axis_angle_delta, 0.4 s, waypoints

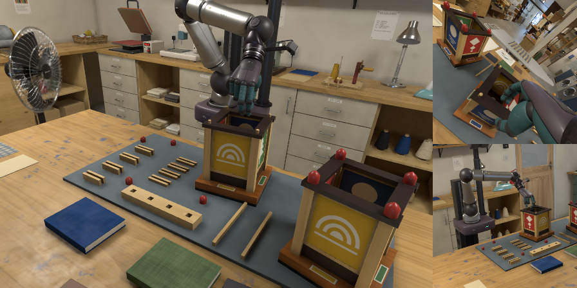R 449 297 223, 1 1 -100, 99 15 1, 39, tips 15 20 124, 24 73 125, 7 74 125, -10 41 64, -21 38 59. Base. Camera 1188 607 493, -79 -44 -44, -50 86 5

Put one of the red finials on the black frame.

position: 0.3 -0.3 1.1; gripper: 2.8; thumb: 0.1 1.1 -0.1; index: -0.1 -0.4 0.0; middle: 0.0 -0.5 -0.1; ring: 0.0 0.0 0.0; little: 0.0 0.1 0.0
base: 0.0 0.0 0.0
